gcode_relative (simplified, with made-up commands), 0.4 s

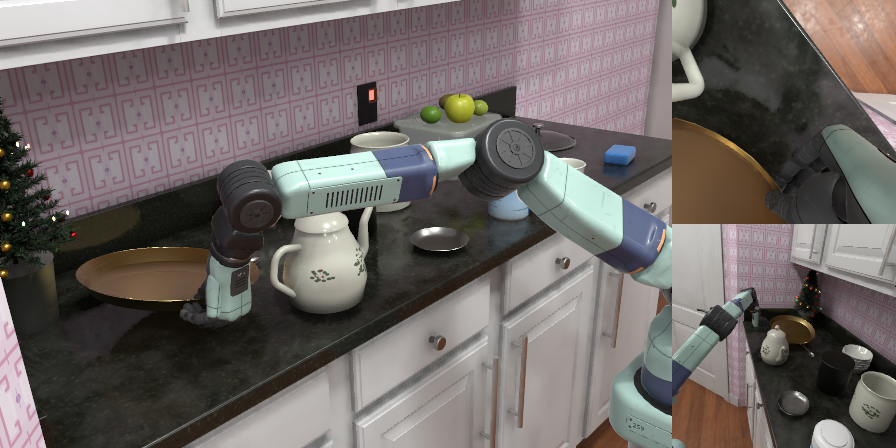R 595 -519 88, 18 -87 -46, -2 46 -89, 0, tips 19 40 124, 20 56 126, 4 50 123, -12 45 119, -28 50 110. Camera 1059 313 583, -62 -69 -38, -73 68 -5

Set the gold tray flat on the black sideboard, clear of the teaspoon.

G91 G1 X33.2 Y67.5 Z-10.2 A0.2 B0.2 C12.1 S0.0
M100 (thumb) -1.1 -0.4 -0.1
